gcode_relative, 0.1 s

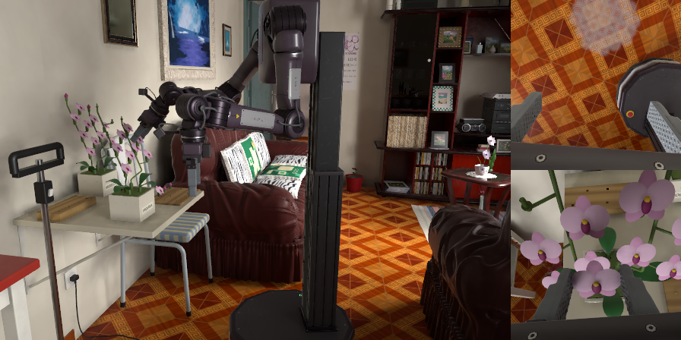R 583 1 316, 62 -16 -77, -26 -97 0, 47. L 342 440 252, 0 0 -100, 0 -100 0, 110. Base. Camera 246 1493 542, -6 -97 -23, -100 6 0

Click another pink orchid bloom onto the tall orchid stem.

T1 G91 G1 X15.1 Y8.2 Z16.7 A0.0 B0.0 C0.0 S41.1
